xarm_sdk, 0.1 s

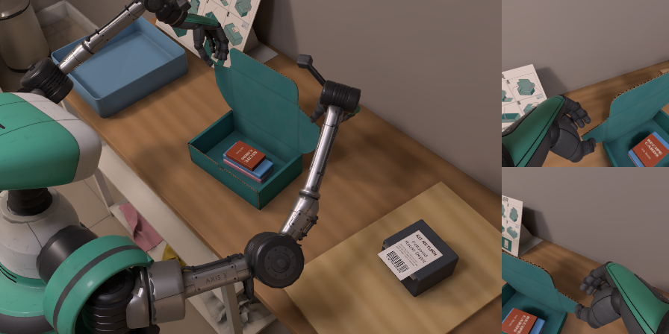R 695 -169 239, -12 47 -87, 99 5 -10, 25, tips 14 27 124, 21 67 126, 4 67 126, -13 68 122, -28 70 110. L 684 165 235, -12 -43 -90, -99 8 9, 26, tips 15 -26 124, 21 -68 125, 4 -67 125, -12 -68 122, -27 -70 109. Base. Camera -47 -751 1157, 43 49 -76, 69 -72 -6
right.set_servo_cartesian([694.7, -168.6, 239.4, -173.2, -28.4, 89.8])
right.set_gripper_position(222)
right.move_thumb(14.4, 27.1, 124.5)
right.move_index(21.1, 67.0, 125.7)
right.move_middle(3.9, 67.4, 125.5)
right.move_ring(-12.6, 68.0, 122.0)
right.move_little(-27.6, 69.7, 109.5)
left.set_servo_cartesian([683.7, 164.6, 235.1, 174.0, -25.8, -91.9])
left.set_gripper_position(229)
left.move_thumb(14.6, -26.4, 124.1)
left.move_index(21.1, -67.6, 125.5)
left.move_middle(4.3, -67.1, 124.9)
left.move_ring(-12.3, -67.7, 121.5)
left.move_little(-27.3, -70.1, 109.4)
base.move(0.0, 0.0, 0.0)

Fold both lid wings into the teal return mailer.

right.set_servo_cartesian([693.6, -168.7, 239.7, -173.6, -28.1, 89.7])
right.set_gripper_position(225)
right.move_thumb(14.5, 26.6, 124.6)
right.move_index(21.1, 67.6, 126.1)
right.move_middle(3.9, 67.5, 125.9)
right.move_little(-27.5, 69.5, 109.5)
left.set_servo_cartesian([699.1, 163.7, 237.9, 173.6, -28.0, -89.8])
left.set_gripper_position(230)
left.move_thumb(14.7, -26.2, 124.2)
left.move_index(21.0, -67.8, 124.8)
left.move_middle(4.3, -67.3, 124.6)
left.move_ring(-12.4, -68.3, 121.6)
left.move_little(-27.4, -70.0, 109.4)
base.move(-0.1, -0.1, 0.0)
